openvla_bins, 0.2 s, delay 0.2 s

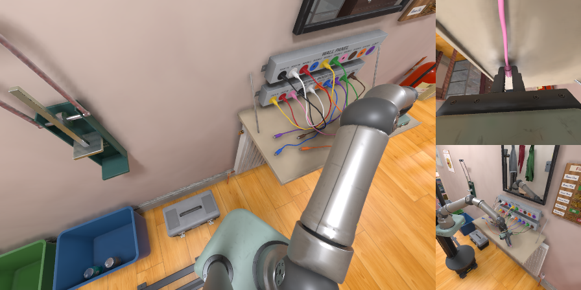R 749 -92 733, 56 31 77, -25 -82 51, 12. Camera 1475, 0 -52 -85

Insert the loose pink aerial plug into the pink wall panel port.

119 114 117 122 122 106 1
